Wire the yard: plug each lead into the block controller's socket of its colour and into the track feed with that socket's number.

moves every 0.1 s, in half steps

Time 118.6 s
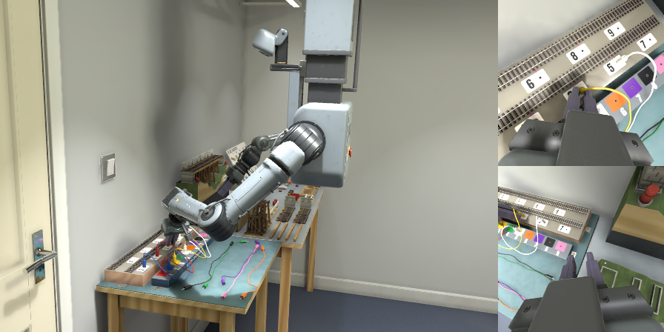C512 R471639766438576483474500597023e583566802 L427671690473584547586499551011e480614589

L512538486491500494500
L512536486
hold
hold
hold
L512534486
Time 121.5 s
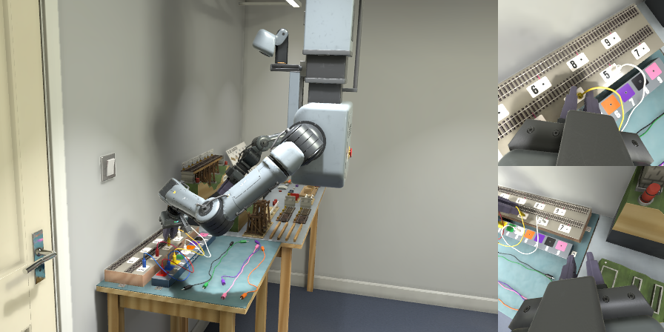C512 R472639766438576483474500597023e583566802 L425664693474585546586499552017e477611594

hold
hold
L500500500500500500491
hold
hold
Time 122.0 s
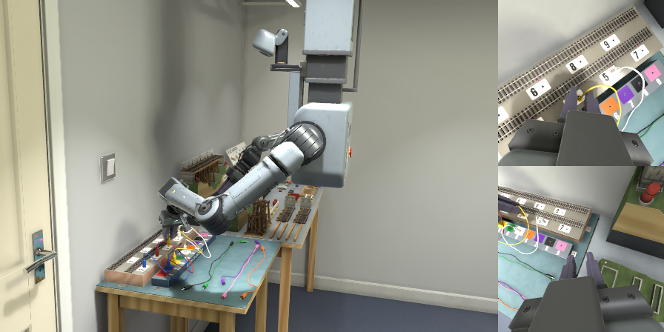C512 R472639766438576483474500597023e583566802 L425664694474585546586499552013e477611595

hold
hold
hold
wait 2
L503516498
L506528495498502501500e502502493
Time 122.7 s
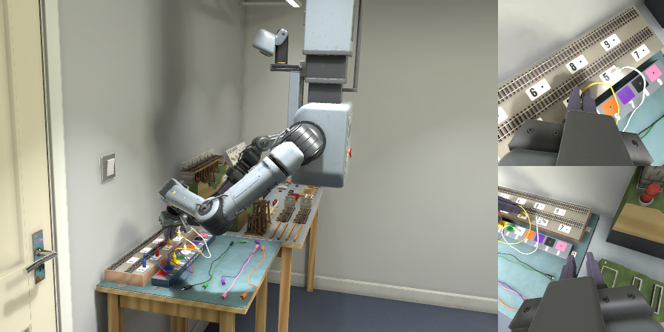C512 R471639766438576483474500597023e583566802 L424665694473585546586499551008e477611595

L508536491497502500500
L510544490
L513546488495500496500
L515546487
L515548487
